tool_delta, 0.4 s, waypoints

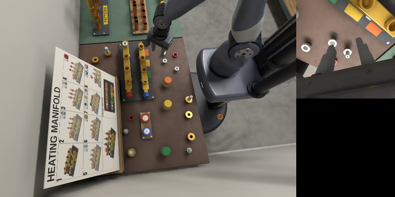R 72 700 488, 0 100 1, -85 0 52, 42. Base. Camera 801, 3 95 31, 100 -3 0

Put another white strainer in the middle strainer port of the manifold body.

R486455546501501504500 B500500500
